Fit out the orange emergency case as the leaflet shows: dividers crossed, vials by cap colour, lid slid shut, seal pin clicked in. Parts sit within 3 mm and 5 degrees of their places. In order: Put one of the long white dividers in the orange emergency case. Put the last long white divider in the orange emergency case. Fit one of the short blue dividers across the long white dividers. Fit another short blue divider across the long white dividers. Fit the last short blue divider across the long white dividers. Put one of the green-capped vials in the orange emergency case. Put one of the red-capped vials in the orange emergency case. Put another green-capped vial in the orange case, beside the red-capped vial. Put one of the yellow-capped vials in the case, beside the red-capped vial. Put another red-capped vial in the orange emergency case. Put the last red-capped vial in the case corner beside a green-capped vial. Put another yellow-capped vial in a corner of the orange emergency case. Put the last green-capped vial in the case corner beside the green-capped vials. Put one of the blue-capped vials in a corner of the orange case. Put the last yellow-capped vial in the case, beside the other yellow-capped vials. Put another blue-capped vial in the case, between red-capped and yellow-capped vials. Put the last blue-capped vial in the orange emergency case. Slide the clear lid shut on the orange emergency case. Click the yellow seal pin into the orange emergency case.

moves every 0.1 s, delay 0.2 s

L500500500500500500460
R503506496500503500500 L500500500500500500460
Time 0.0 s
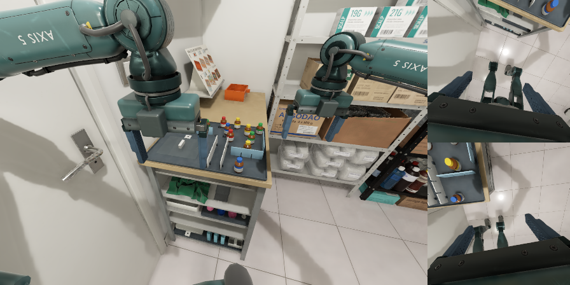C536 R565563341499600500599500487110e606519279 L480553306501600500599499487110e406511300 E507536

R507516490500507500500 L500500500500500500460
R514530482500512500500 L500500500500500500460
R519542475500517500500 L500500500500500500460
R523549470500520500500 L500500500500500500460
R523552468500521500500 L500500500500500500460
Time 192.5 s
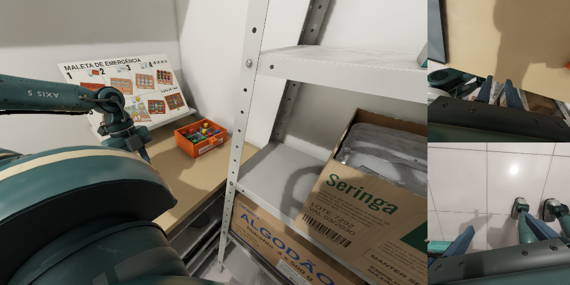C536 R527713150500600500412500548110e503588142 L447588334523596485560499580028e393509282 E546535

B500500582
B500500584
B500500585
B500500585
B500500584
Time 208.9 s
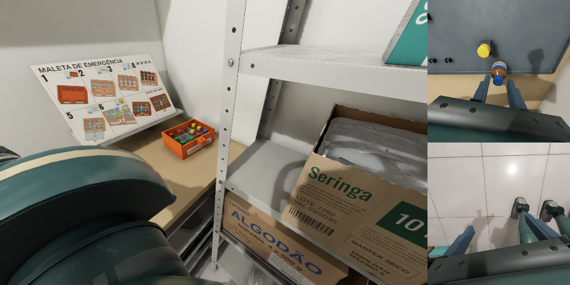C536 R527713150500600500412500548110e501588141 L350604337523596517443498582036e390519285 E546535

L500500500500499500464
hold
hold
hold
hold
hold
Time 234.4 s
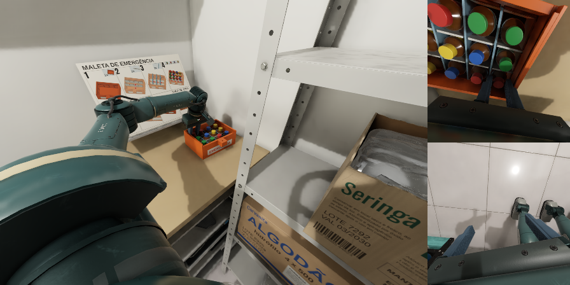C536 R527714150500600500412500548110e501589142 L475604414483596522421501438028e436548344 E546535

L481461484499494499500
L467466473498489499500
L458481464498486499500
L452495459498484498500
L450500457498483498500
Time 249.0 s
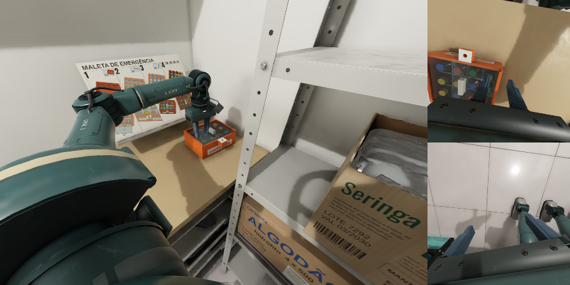C536 R527714150500600500412500548110e501588142 L483589377500600502421501439036e423542338 E546535

L451500455
Re500499500 L444500464499501500500e454505450
L439500472e459509446
L436501479
L434501484
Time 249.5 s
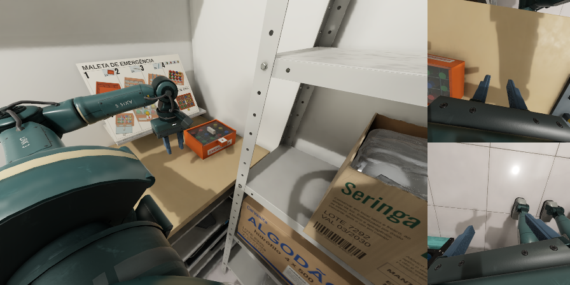C536 R527714150500600500412500548110e501589142 L459588359501600502420502440036e398544315 E546535

L434500487499501500500
L434500487
L435500487e487492451
L434500487500501501500e492493456
L434500488e495496461
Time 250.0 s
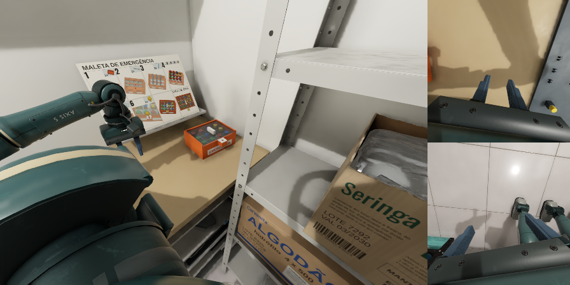C536 R527714150500600500412500548110e501589142 L424589352501600501419501441036e387544287 E546535

L434500488e498500468
L435500487e499501473
L435500487500501501500e500500479
L434500488e500498485
L435502488e501498491
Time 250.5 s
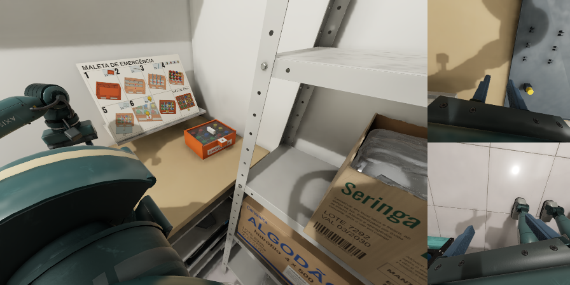C536 R527713150500600500412500548110e501588142 L390588345501600501419501442036e385543270 E546535

L437506488500501500500e500500497
L449513490e500503501
L469521495e500507502
L487520499e500508502
L497511501
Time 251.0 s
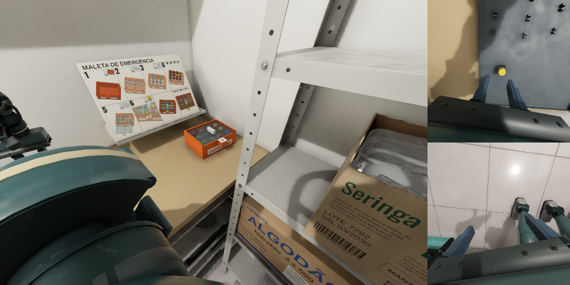C536 R527714150500600500412500548110e501588142 L362594340501600501418501443036e386544268 E546535

hold
L500500500
hold
L500505500
L501515500
L501523500
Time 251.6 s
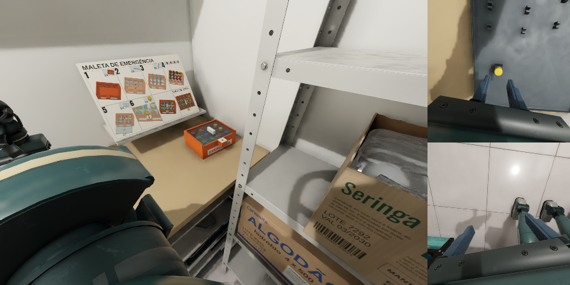C536 R527714150500600500412500548110e501589142 L361597340500600501418501443036e385546269 E546535

L500526500
L500524500
L500521500e501511500
L500515500500500501500e501509500
hold
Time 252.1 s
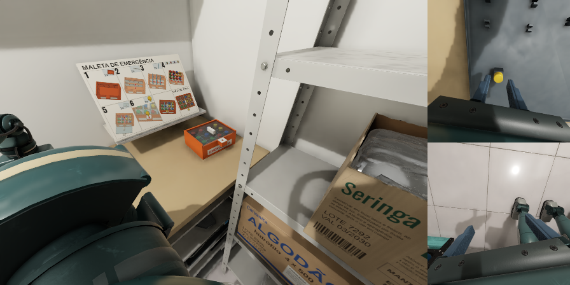C536 R527714150500600500412500548110e501589142 L361608340500600501418501443036e386551269 E546535

hold
L500500500
hold
L500500500500500500464
hold
hold
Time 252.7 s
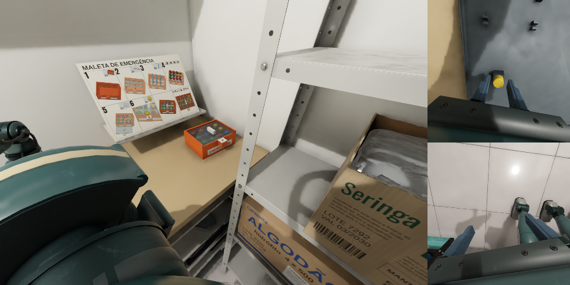C536 R527714150500600500412500548110e501589142 L361611340499600501418500443035e386552269 E546535

hold
hold
hold
L500493500
L500480500
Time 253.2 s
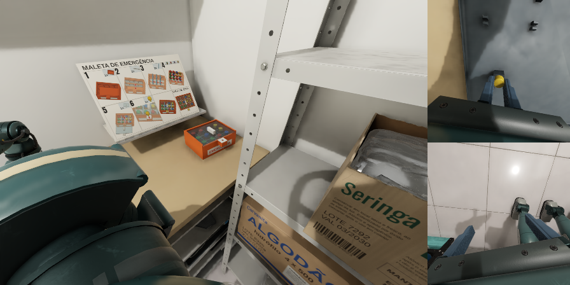C536 R527714150500600500412500548110e501589142 L361611340499600501418500443020e386552269 E546535

L500464500
L502449500e499481499
L511445503
L526450506
L542465510
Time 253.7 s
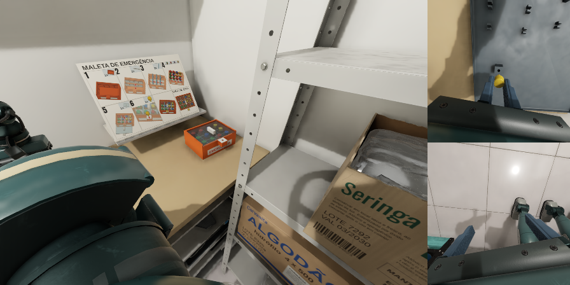C536 R527714150500600500412500548110e501589142 L362591340499600502418500443020e385544268 E546535

L555483512500499499500e500495505
L561495515500499499500e499503511
L563500517e500503518
L563501519e500501523
L562501519500499499500e501501528
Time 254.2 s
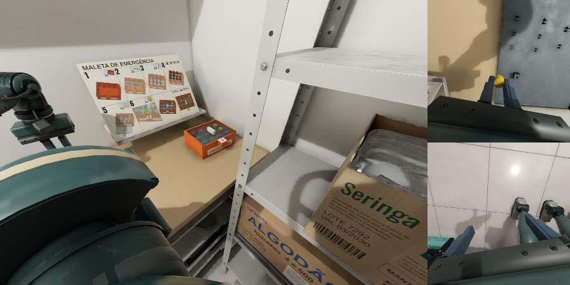C536 R527714150500600500412500548110e501588142 L393582348499600501418500442020e385540272 E546535

L560499521500499499500e503497534
L560501523e506499542
L560501524
L559500526500499500500
L559500526
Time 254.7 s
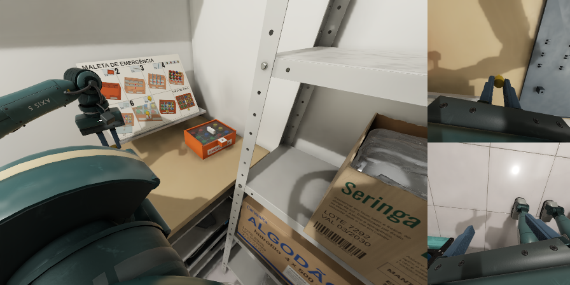C536 R527714150500600500412500548110e501589142 L425582359500600501419500441020e388540292 E546535

L559500526e521503550
L558501526e527506551
L558500527501499499500
L558500527
L558500526
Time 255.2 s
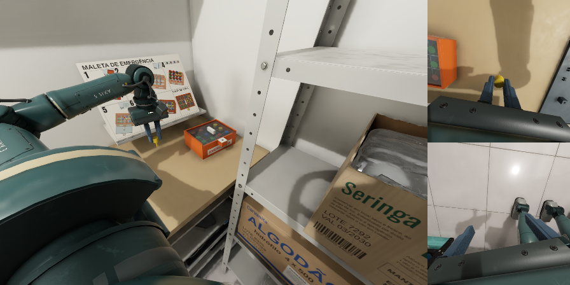C536 R527713150500600500412500548110e501588141 L453582371500600500420500440020e401540319 E546535

L559500526
L559501526500499500500
L559501527
L558500527e554501530
L557501526
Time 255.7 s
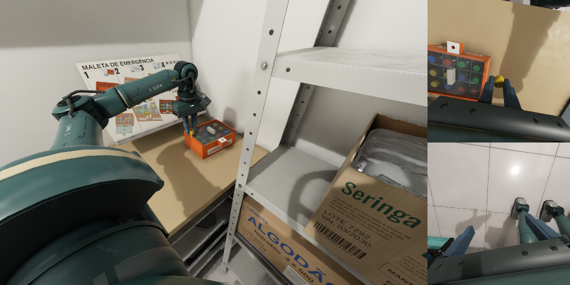C536 R527713150500600500412500548110e501588141 L487582386500600499421500439020e426544340 E546535

L556503526501499500500
L546509521
L529515514
L513515508
L504508503501500499500
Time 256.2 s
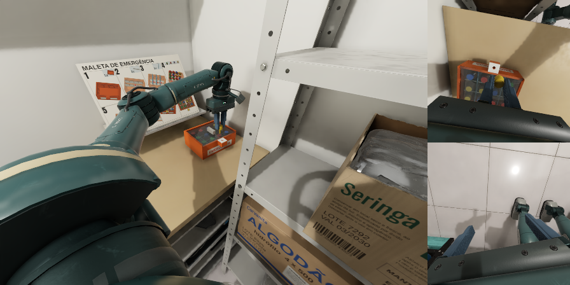C536 R527714150500600500412500548110e501589142 L509586395500600499421499438020e452545349 E546535

L500502501
hold
hold
L500505500
L500510499
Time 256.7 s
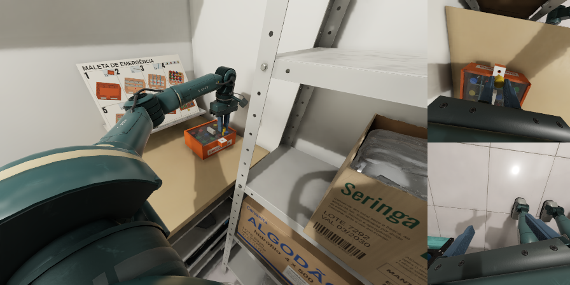C536 R527714150500600500412500548110e501589142 L510588396501600500421501438020e453546349 E546535

L500513500
L499512500501500500500
L500511500
L500510500
L500511500
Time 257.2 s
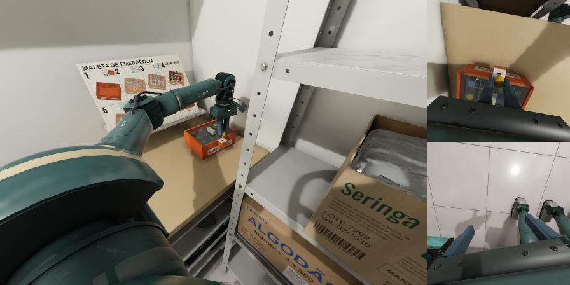C536 R527714150500600500412500548110e501589142 L510594396501600501421501438020e452548349 E546535

L500512500
L500513500
L500516500
L500514500
L500514501
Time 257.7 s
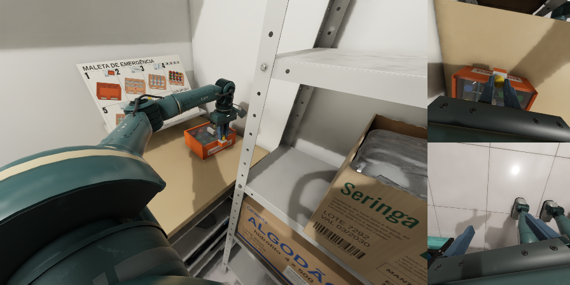C536 R527714150500600500412500548110e501589142 L510598396501600501421501438020e452549349 E546535

L500513501
hold
L500503500
L500500500
L500499500
hold
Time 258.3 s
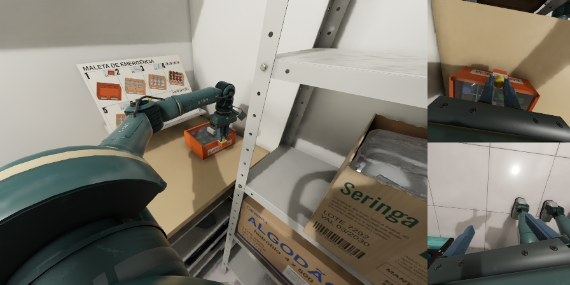C536 R527714150500600500412500548110e501589142 L510600396501600501421501438020e452550348 E546535

hold
hold
L500499500500500500525
hold
hold
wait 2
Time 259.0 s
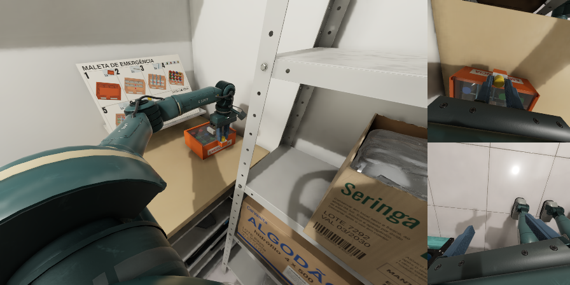C536 R527714150500600500412500548110e501589142 L510600396500600501421501438041e452550349 E546535

hold
L500498500
L500488500
L500475499
L498460495
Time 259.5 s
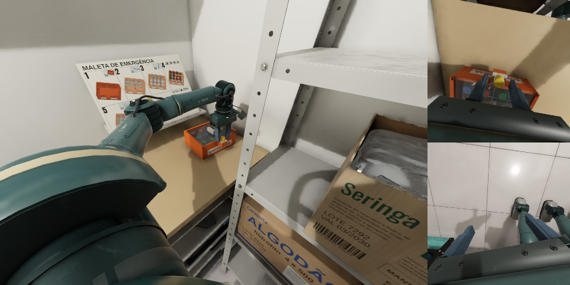C536 R527714150500600500412500548110e501589142 L510598396500600501421501438045e452549348 E546535

L496451490
L494448484
L493451481
L493461483
L495473488
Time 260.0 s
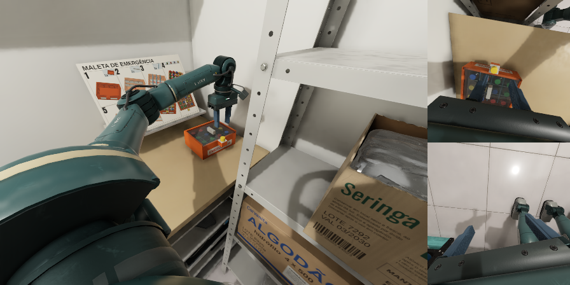C536 R527714150500600500412500548110e501589142 L508574390501600501421501439045e449542348 E546535

L498486494
L500495498
hold
hold
hold
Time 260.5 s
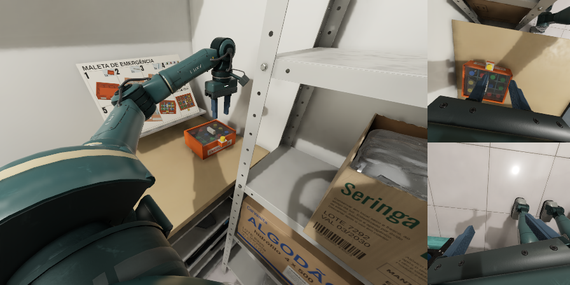C536 R527714150500600500412500548110e501589142 L507567387501600501421501439045e448540348 E546535

hold
L501501500
hold
hold
hold
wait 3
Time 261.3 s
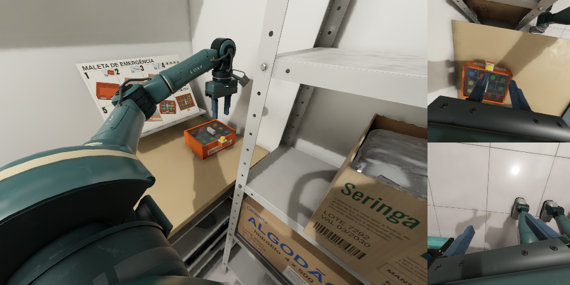C536 R527714150500600500412500548110e501589142 L507567387501600501421501439045e448540348 E546535

hold
hold
hold
hold
hold
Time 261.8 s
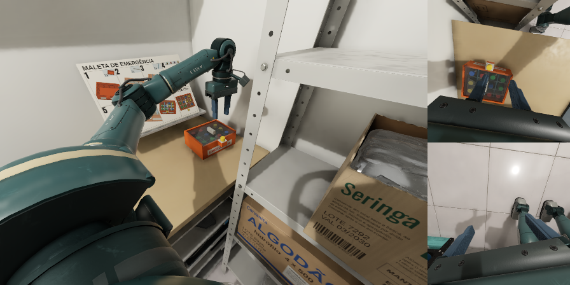C536 R527714150500600500412500548110e501589142 L507567387501600501421501439045e448540348 E546535

done
